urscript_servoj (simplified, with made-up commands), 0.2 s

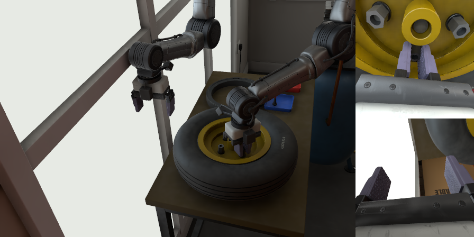R joints 6 1 13 101 -1 -106 -13, 420 -315 252, 0 0 -100, 0 100 0, 94. L joints 19 -5 -52 60 12 -77 90, 390 -51 111, 0 0 -100, -67 74 0, 16. Torso joints 655. Camera 1198 94 837, -74 -32 -59, -33 94 -10
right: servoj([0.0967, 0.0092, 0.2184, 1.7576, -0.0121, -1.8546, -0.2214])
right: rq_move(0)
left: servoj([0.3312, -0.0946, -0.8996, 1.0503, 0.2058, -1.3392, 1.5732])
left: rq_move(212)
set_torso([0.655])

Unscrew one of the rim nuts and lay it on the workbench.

right: servoj([0.0965, 0.0084, 0.2178, 1.7579, -0.0125, -1.8544, -0.2209])
left: servoj([0.2675, -0.1477, -0.7508, 1.0558, 0.0794, -1.3542, 2.0223])
left: rq_move(255)
